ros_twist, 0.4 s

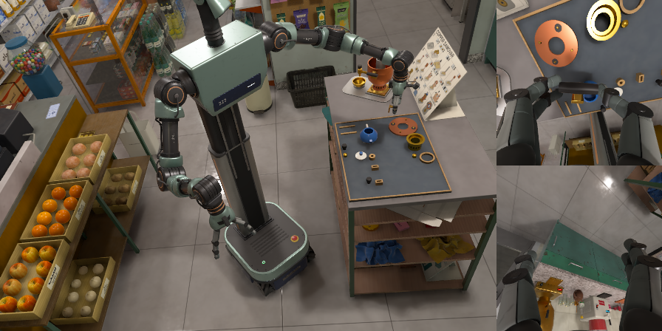R 520 -349 1143, 29 0 -96, 0 100 0, 126, tips 0 -75 146, 12 74 147, -12 74 147. L 378 636 1060, -4 -3 -100, 56 -83 0, 50, tips 0 34 145, 12 -34 146, -12 -33 146. Base. Camera 1289 -574 2268, -64 30 -70, 57 80 -19

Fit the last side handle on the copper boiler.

right_twist: {linear: {x: 0.000, y: 0.001, z: 0.000}, angular: {x: 0.00, y: 0.00, z: 0.00}}
right_gripper: {position: 0.126}
right_thumb: {thumb_x: 0.000, thumb_y: 0.000, thumb_z: 0.000}
right_index: {index_x: 0.000, index_y: 0.000, index_z: 0.000}
right_middle: {middle_x: 0.000, middle_y: 0.000, middle_z: 0.000}
left_twist: {linear: {x: -0.094, y: 0.224, z: 0.082}, angular: {x: 0.06, y: 0.03, z: 1.08}}
left_gripper: {position: 0.035}
left_thumb: {thumb_x: 0.000, thumb_y: 0.000, thumb_z: 0.000}
left_index: {index_x: 0.000, index_y: 0.000, index_z: 0.000}
left_middle: {middle_x: 0.000, middle_y: 0.000, middle_z: 0.000}
cmd_vel: {linear: {x: 0.000, y: 0.000}, angular: {z: 0.000}}
